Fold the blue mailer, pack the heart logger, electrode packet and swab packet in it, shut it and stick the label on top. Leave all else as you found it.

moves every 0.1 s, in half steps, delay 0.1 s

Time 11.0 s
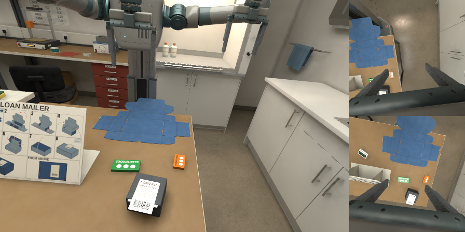C531 R463541405500600500600500502128e382484429 L573526447500600500600500502128e607482522

hold
hold
hold
hold
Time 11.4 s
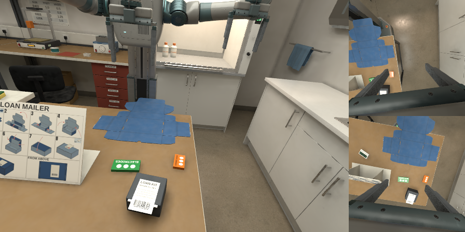C531 R464539405500600500600500502128e382481429 L573524447500600500600500502128e607479522

hold
hold
R499500503
R502506499499498498500
R506512498498496494500
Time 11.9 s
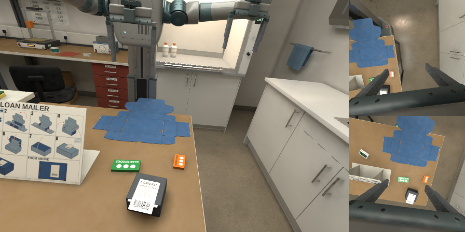C531 R464539405500600500600500502128e382481429 L573524448500600500600500502128e607479522

R511520495497494493500
R516526496496492491500
R521532493497492488500
R527538491496490484500
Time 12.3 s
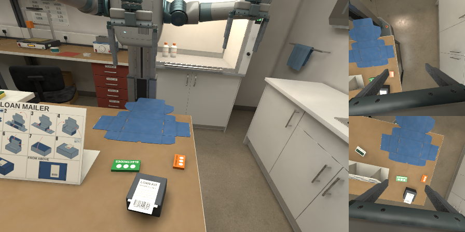C531 R466542404503600499600497505128e382484429 L573524447500600500600500502128e607479522

R532544488493488483500
R534550488491486480500
R538554488491484478500e495566498 Le499498498
R543558488490482476500e494574501
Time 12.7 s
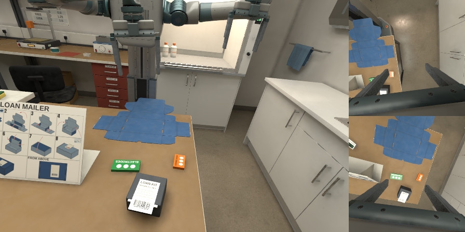C531 R472550402513599496598487513128e380493428 L573524447500600500600500502128e607479522

R548560490487480475500e494578502
R553562491485480474500e492580506
R556562494483480470500e491586508
R559562495482478468500e488588512
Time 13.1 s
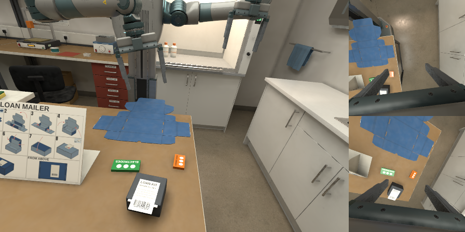C531 R479559400526596492594476523128e379503429 L573524447500600500600500502128e607479522

R560560498480476467500e489594515
R561560500477476466500e487600521
R561556505474476463500e487604525
R560552509471476462500e485606530
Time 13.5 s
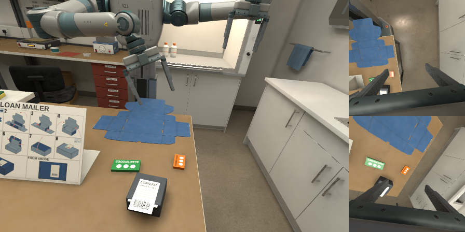C531 R490571399546588486583462540128e377522432 L573524447500600500600500502128e607479522

R561546515468476461500e483610538
R561538520466476460500e486612543
R558530523460476458500e484614550
R557516526453476455500e481614558
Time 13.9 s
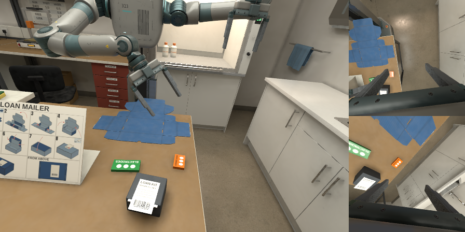C531 R499578401564575481570455556128e374535436 L573524447500600500600500502128e607479522

R552496526444478454500e480608561
R544472527439482454500e481592558
R537446526435484456500e483570546
R529424527437486459500e484546535
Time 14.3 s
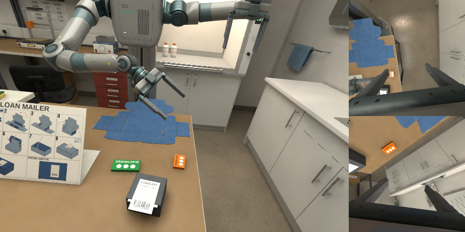C531 R509579404582549472550460577128e371552446 L573524447500600500600500502128e607479522

R525410533436484462500e487526521
R523402543439480465500e489510509
R520398557441476469500e489498500
R515400572443470472500e491490493
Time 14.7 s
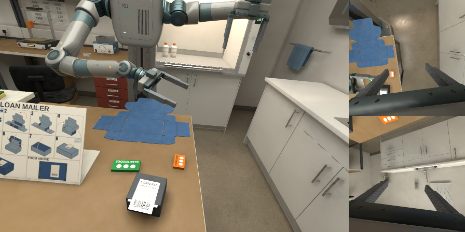C531 R513566409593519468536481592128e368558450 L573524447500600500600500502128e607479522

R512410589442466477500e491482489
R507424603444462480500
R503442618445458484500
R497464630448454490500e492476486
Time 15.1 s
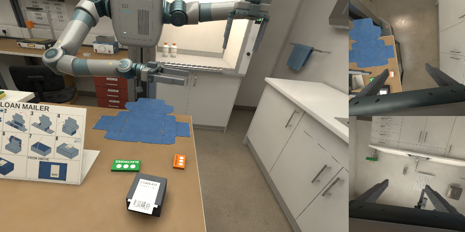C531 R516551421598497483517509598128e366556449 L573524447500600500600500502128e607479522

R491484637448450496500e492476486
R482508640449448502500e492476486
R473534640450448510500e492476486
R463554631450448515500e492476486
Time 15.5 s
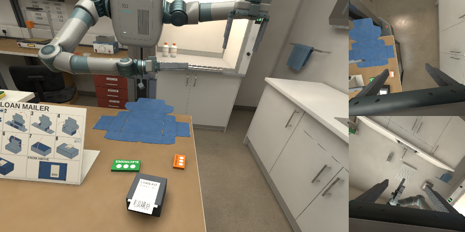C531 R515547443599492511493537593128e364552447 L573524447500600500600500502128e607479522

R453572620450450521500e493476488
R443588607452452525500e493476488
R436602590452454531500e493476488
R429614574453458533500e495476487
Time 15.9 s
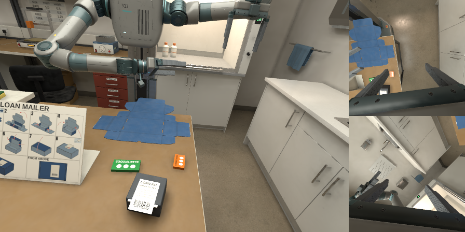C531 R509558463592509539464558573128e362548445 L573524447500600500600500502128e607479522

R423618555453462537500e495478489
R417622535454466539500e493478490
R413620515453472542500e495478489
R413618500455476541500e498480490
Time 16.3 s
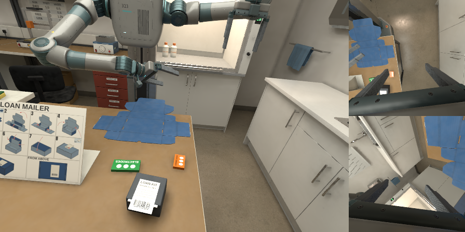C531 R495579474575541552435564542128e360544443 L573524447500600500600500502128e607479522

R416612486455480541500e500480489
R420604475456484540500e507482491
R426596469458488540500e511486491
R435584465460492539500e516488491
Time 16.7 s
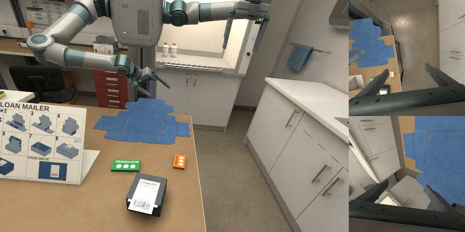C531 R483596472559566547420556521128e359542442 L573524447500600500600500502128e607479522

R444574465463494535500e520492491
R455564465465496530500e525494492
R467558468468500527500e529498492
R477550473471502523500e534502494
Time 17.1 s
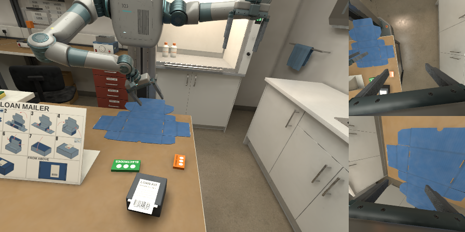C531 R474609466542585533409542506128e361540441 L573524447500600500600500502128e607479522

R489542479471504519500
R495536483474504515500
R502530488477504512500
R508524492481504510500
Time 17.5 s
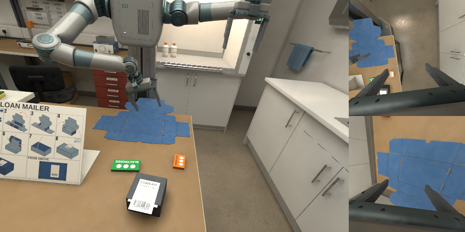C531 R471617462531593518405532502128e367541440 L573524447500600500600500502128e607479522

R511520495482504508500
R512516497483504505500
R510512498486504504500e530504498
R511508500488502503500e525500498
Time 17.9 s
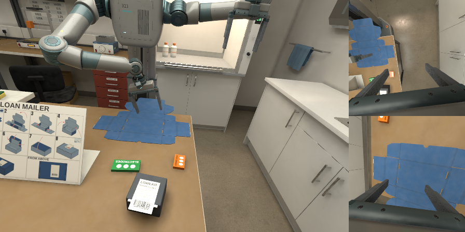C531 R473621460527596507404527501128e372542440 L573524447500600500600500502128e607479522

R508506499490502502500e521500498
Re515500500
R503502503496502500500
hold
